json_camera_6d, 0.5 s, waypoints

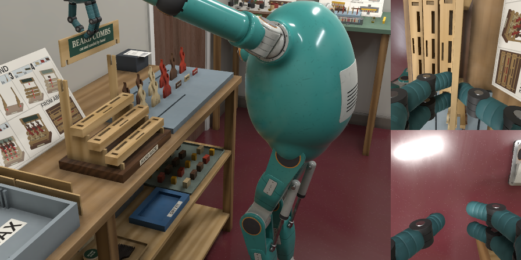R 539 137 2258, 0 89 45, -54 38 -75, 21, tips 0 -20 146, 12 18 146, -12 18 146. L -319 -283 1400, 4 91 40, -92 -12 37, 0, tips 0 8 145, 12 -9 147, -12 -9 146. Base. Camera 1586, -1 -90 -43
{"right": {"position": [0.539, 0.137, 2.258], "rotation": [0.843, 0.238, -0.482, -0.538, 0.378, -0.754], "gripper": 0.021, "thumb": [0.000, -0.020, 0.146], "index": [0.012, 0.018, 0.146], "middle": [-0.012, 0.018, 0.146]}, "left": {"position": [-0.319, -0.283, 1.400], "rotation": [-0.386, 0.388, -0.837, -0.921, -0.123, 0.369], "gripper": 0.000, "thumb": [0.000, 0.008, 0.145], "index": [0.012, -0.009, 0.147], "middle": [-0.012, -0.009, 0.146]}, "base": [0.000, 0.000, 0.000]}

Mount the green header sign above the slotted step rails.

{"right": {"position": [0.539, 0.137, 2.258], "rotation": [0.843, 0.239, -0.482, -0.538, 0.378, -0.754], "gripper": 0.021, "thumb": [0.000, -0.020, 0.146], "index": [0.012, 0.018, 0.146], "middle": [-0.012, 0.018, 0.146]}, "left": {"position": [-0.329, -0.263, 1.398], "rotation": [-0.387, 0.378, -0.841, -0.921, -0.126, 0.368], "gripper": 0.000, "thumb": [0.000, -0.014, 0.133], "index": [0.012, 0.010, 0.138], "middle": [-0.012, 0.008, 0.137]}, "base": [0.000, 0.000, 0.000]}
